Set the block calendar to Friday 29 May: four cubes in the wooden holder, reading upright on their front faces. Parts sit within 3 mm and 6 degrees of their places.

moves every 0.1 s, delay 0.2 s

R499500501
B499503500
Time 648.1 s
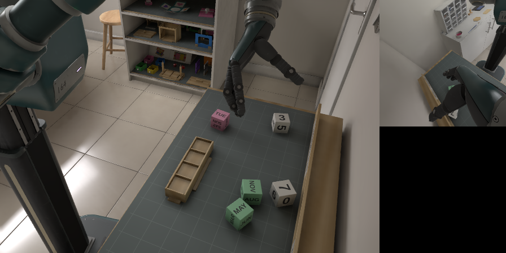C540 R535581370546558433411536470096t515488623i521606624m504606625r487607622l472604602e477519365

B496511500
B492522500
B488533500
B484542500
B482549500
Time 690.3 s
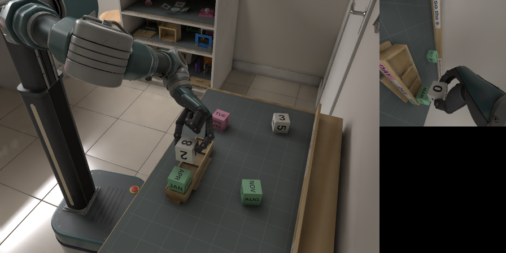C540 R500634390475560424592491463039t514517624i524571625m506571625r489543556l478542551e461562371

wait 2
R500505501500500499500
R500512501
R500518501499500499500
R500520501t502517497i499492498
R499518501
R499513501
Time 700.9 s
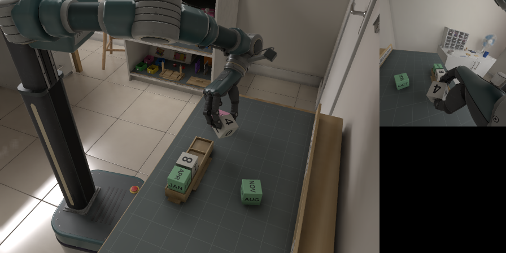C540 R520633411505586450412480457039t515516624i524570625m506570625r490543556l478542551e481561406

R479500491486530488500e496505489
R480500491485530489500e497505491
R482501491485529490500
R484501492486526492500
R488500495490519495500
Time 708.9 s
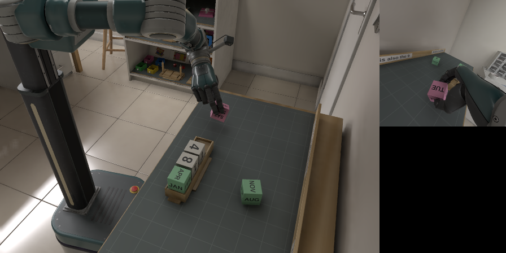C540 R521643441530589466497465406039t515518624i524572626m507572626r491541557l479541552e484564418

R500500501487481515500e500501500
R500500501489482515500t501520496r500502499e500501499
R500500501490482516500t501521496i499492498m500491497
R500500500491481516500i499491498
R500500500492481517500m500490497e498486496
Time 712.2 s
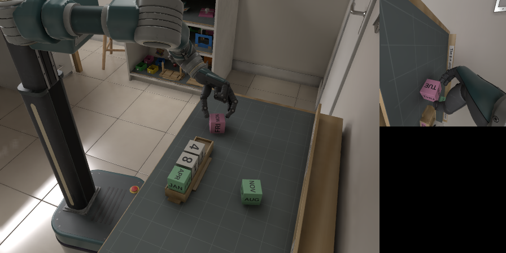C540 R522645439503566425600498503057t515509625i524582626m507582626r490542558l478541553e482563409

R496497498517514481500t500488500r500500504l500500503
R494498497519516477500m500507499r500500502l500500503
R493499497519516475500r500500502e495519481
R493499498518515475500e496519486
R493500498516513476500r500500502l501500502e499510495
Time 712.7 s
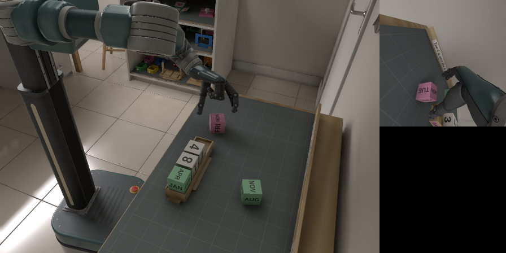C540 R520643438512582444592471476092t515493625i524600626m507599625r490541564l478539558e480565402

R493500498515512478500r500499501e500506498
R493500498516512481500r500499501e500503499
R493500498516511484500e500498499
R494499497517511485500
R493500497519511486500
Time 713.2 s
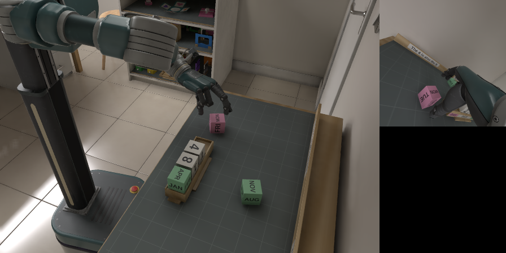C540 R518643437536587466565451443092t515493624i524600626m507600625r490540566l479539560e479571398

R494500497522512486500
R494500497524513486500
R493501497525514485500
R493501498526515484500
R493501498526516483500e509469510
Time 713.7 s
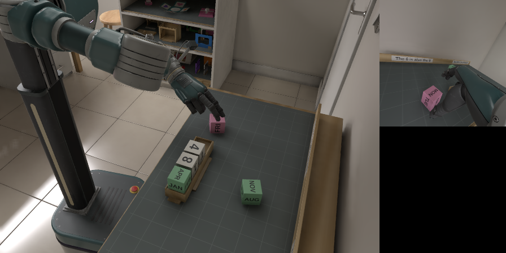C540 R515643436556582493533469411092t515493624i524600626m507600625r490540566l479539560e474579388

R494501499523516483500e517454522
R497499499516513486500e508477515
R496501499510508491500
R498500499505504496500
hold
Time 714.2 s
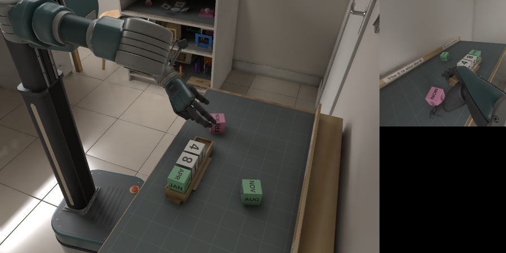C540 R513643435575566504507498400092t515493624i524600626m507600625r490540566l479539560e476570392

hold
R499500502
hold
hold
R503508502t500505500i500495500m500494501
R508516502500501500500t500510500i500490500m500488501
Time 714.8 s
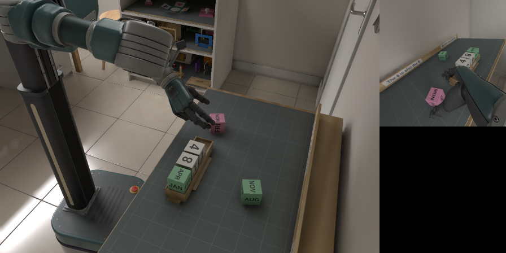C540 R513643435577564504504501400092t515493624i524600626m507600625r490540566l479539560e476571392

R511520502t500511499i500490499m500488500
R510519502499501500500t500510499i500490499m500489499
R507513502t500511500i500489500m500488500
R503507502500500500500t500513500i500487500m500488500
Rt500512500i500488500m500488500
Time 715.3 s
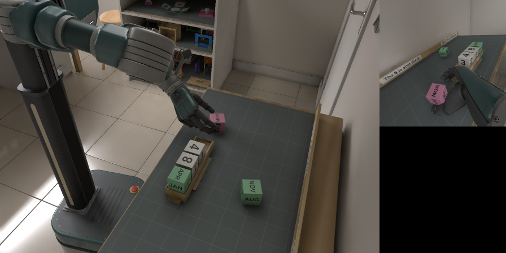C540 R517651435577564502503500400068t515505624i524588625m507587625r490540566l479539560e477576395

R500500501t500510500i500493500m500495500
Rt500508500i500495500m500495500
Rt500504500m500497499l500500499
R499500501t501517496i499490498m499489496r500500498l500500498
Rt503531491i498484496m499483494r500500497l500500497
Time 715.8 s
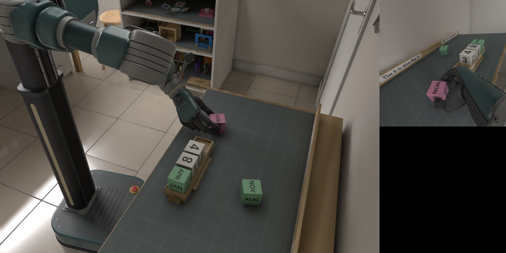C540 R518653436577564502503500400041t515518625i524574626m507574626r490540566l479539560e478577395

Rt503533490i498484496r500500497
Rt503533490i498482496m499482495r500500497l501500497
Rt502531491i498483496m500483495r500500497
R499499502t502528492i498485496m500485495l501501498
Rt502525494i499487497m500487496r500500497l500501498
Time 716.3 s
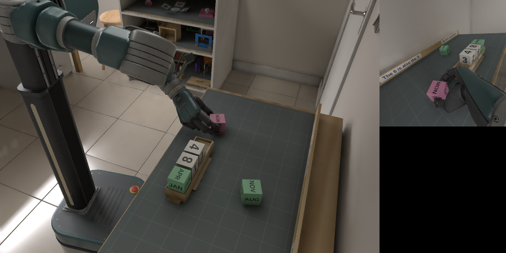C540 R518653435577564502503500400038t515519624i524572625m506572625r490540562l479539557e478578395

Rt501521495i499489498m499489497l500500498
Rt501519496i499491498m499490497r500501497l500500498
Rt501517496i499492498m499491497l500501498
R499496501t501515497m500492498l500501498
R499489502i499492499r499501499
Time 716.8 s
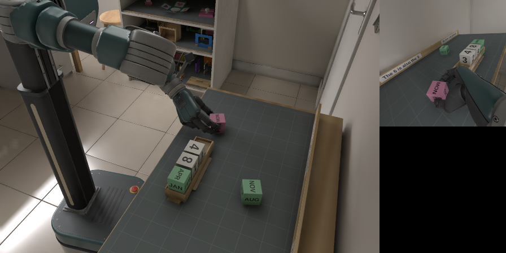C540 R518653436577564503503500400039t515518624i524572625m506572625r490541558l479540553e478577396

R498477501500503502500t501519496i499491498m500490497l500501499
R498464499500508506500t501522495i499490498m500489497r500501499
R498459496501514510500r500501499
R498462493502520515500e501450510
R497473491505525518500r500501499e502446518
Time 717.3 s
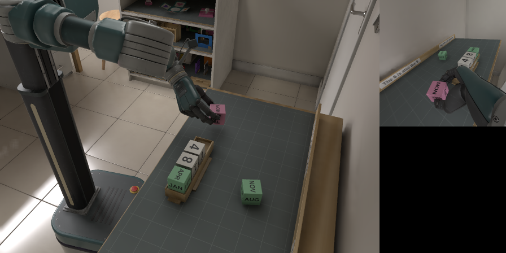C540 R518642435572569497495501400039t515518624i524572625m507572625r490542557l478542551e477572394

R497484492507527519500t502521496e499464512
R497494489509527519500e498486503
R498497487511527518500e497497495
R497498487513527516500e496497493
R496499487514527515500e495501489
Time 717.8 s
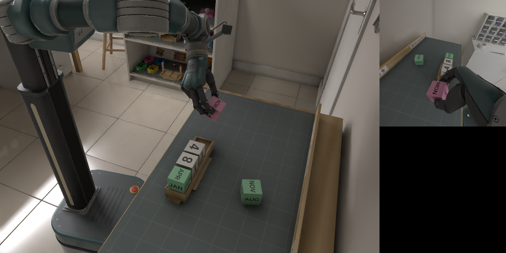C540 R515632428535592481445503417039t515518624i524572625m507572625r490543556l478542551e476553397

R496498488515527513500t502520496i499491498m499490497
R495499487517526512500
R495500485518526510500
R494500485519526508500
R494500486520526505500
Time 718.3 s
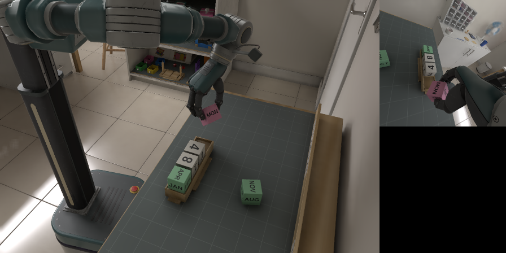C540 R512632422507600498413505451039t515518624i524572625m506572625r490543556l478542551e473555390

R493500486520526503500
R493500485520526502500
R492501486520525500500
R492501487520524497500
R492501488518523495500
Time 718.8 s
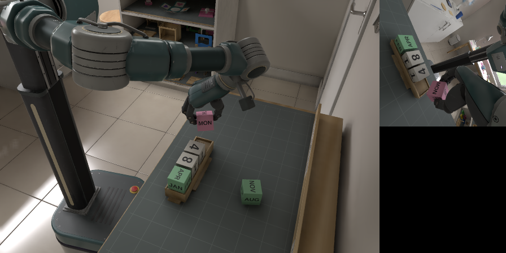C540 R509632413509593536400507506039t515518624i524572625m506572625r490543556l478542551e458565368

R492501491514519496500
R495500495509512497500
R498499498505506498500
R499500500502502499500
hold
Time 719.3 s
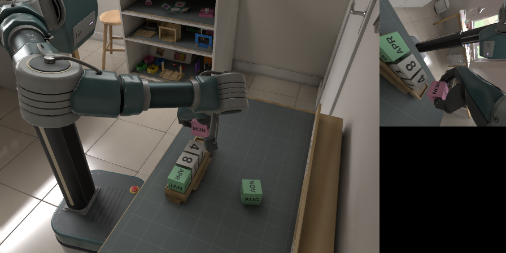C540 R507632409528582550408508537039t515518624i524572625m506572625r490543556l478542551e443571357

hold
hold
R498506501501500500500
R498513501502500499500
R499519501t500520496
R499521501
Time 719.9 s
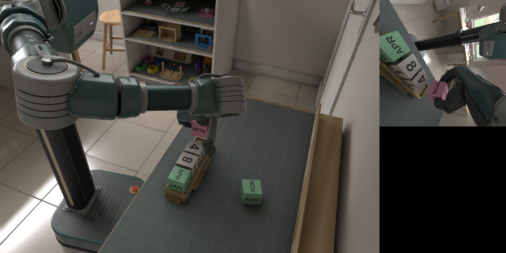C540 R507634409528581551408508538039t515518624i524572625m506572625r490543556l478542551e442571357

R499518502
R499513502
R499508501
R499505501
R498502504
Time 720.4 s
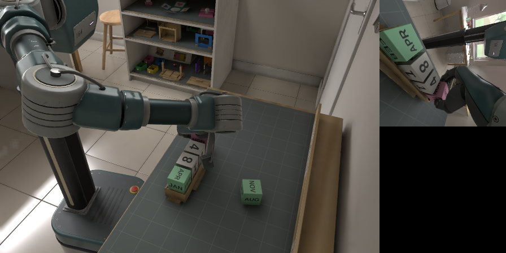C540 R507644409529580552408509538039t514518624i524572625m506572625r490543556l478542551e443576357

R497501505
R498502503503500502500
R500504499507499503500
R500506498508499503500
R500505498507500503500
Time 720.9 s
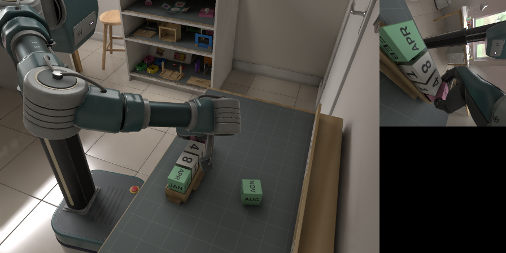C540 R506645410528580553408507538039t514518624i524572625m506572625r490543556l478542551e443577358

hold
R499501501
hold
hold
Rt501515497i499493499m500492498
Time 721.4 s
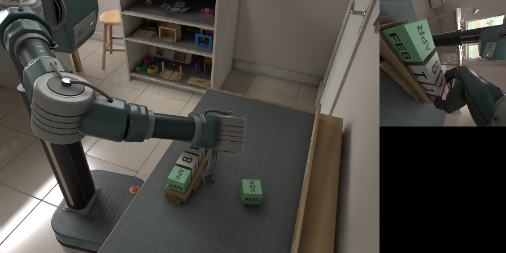C540 R507647409525575561407500538039t514518624i524572625m506572625r490543556l478542551e445581359

R499499501t500505499i500498499m500497499
Rt500499500i500501500m500501500
R499498501t500499500
R499492501t500499500i500502500m500502500
R499484501t500498500i500503500m500503500
R498470501t500495500i500506500m500507500r500499501l500499501
R495459502499500500500t500491500i500511500m500512500r500499502
R486456504498500501500t501487500i500515500m500515500r500498506l501498505
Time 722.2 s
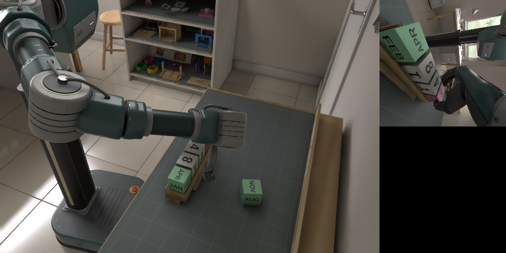C540 R506640409525575561407500538047t514514624i524576625m506576626r490543556l478542551e443578358

R477460506497500502500t501484500i500518500m500517500r500499504l501499504e482480489
R470471508495500502500t501486500i500516500m500515500r500497504e477483489
R467484509494500502500r500498503l501499503e477489490
R473494507496500502500r500499503
R483497505498500501500r500500502l500499503
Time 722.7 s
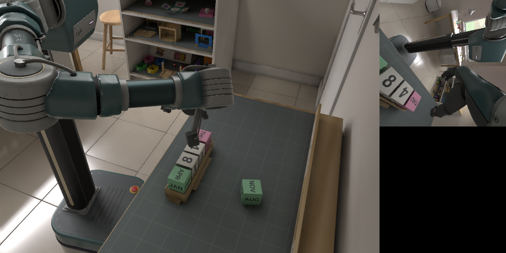C540 R496623411523580556408501538088t515495624i524598625m506598626r490540562l479540556e435569353

R492499503r500500502
Rr500501501
Rr500501501
Rr500501501
hold
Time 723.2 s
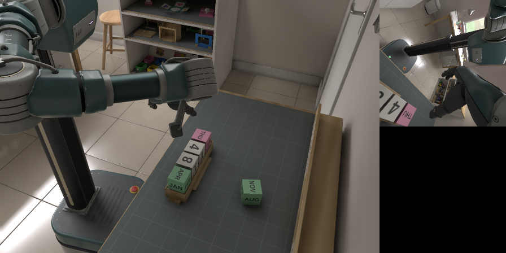C540 R489622412522582553408500538092t515493624i524600625m506600626r490539565l479539559e429568351

hold
hold
hold
hold
hold
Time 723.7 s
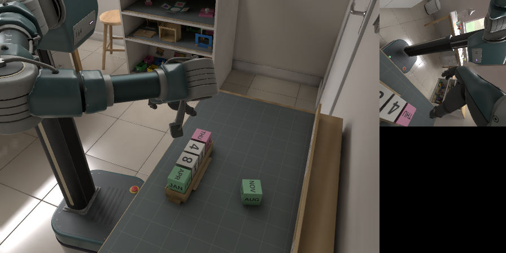C540 R489622412522582553408500538092t515493624i524600625m506600626r490540566l479539559e429568351

done
